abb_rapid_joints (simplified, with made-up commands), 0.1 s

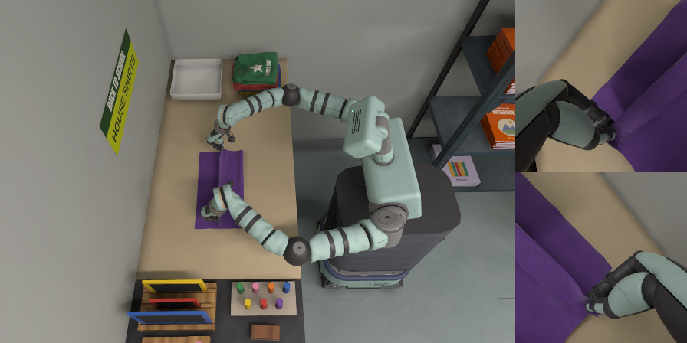R joints 100 49 -57 65 101 -100 67, 716 -187 855, -25 0 -97, 97 1 -25, 0, tips 12 32 105, 18 41 105, 3 40 105. L joints 105 44 -65 63 102 -97 72, 716 130 854, -24 0 -97, -97 0 24, 0, tips 12 -32 104, 18 -42 105, 5 -40 104. Torso joints 93. Base. Camera 543 697 2129, 1 -52 -86, -100 0 -1
T_ROB_R: MoveAbsJ [99.8,48.6,-56.7,65.1,100.6,-100.4,67.0], v10, fine, tool0;
T_ROB_R: g_MoveTo 0.0;
T_ROB_R: Set_thumb [12.4,32.1,105.3];
T_ROB_R: Set_index [17.9,40.9,105.1];
T_ROB_R: Set_middle [3.0,39.5,105.0];
T_ROB_L: MoveAbsJ [105.4,43.6,-65.1,63.2,101.9,-96.8,71.9], v10, fine, tool0;
T_ROB_L: g_MoveTo 0.0;
T_ROB_L: Set_thumb [12.5,-32.4,104.3];
T_ROB_L: Set_index [17.6,-41.5,105.3];
T_ROB_L: Set_middle [4.8,-40.2,104.5];
Set_torso [92.8];
Set_base [0.0,0.0,0.0];

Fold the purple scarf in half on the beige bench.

T_ROB_R: MoveAbsJ [99.7,48.4,-56.7,64.6,100.3,-100.2,66.7], v20, fine, tool0;
T_ROB_R: Set_thumb [14.8,55.3,95.7];
T_ROB_R: Set_index [15.8,25.9,98.3];
T_ROB_R: Set_middle [3.7,33.1,101.0];
T_ROB_L: MoveAbsJ [105.5,43.2,-65.2,62.6,101.9,-97.0,71.7], v30, fine, tool0;
T_ROB_L: Set_thumb [14.7,-52.9,95.9];
T_ROB_L: Set_index [16.1,-26.9,98.3];
T_ROB_L: Set_middle [4.3,-34.6,101.2];
Set_base [0.0,-0.1,0.0];
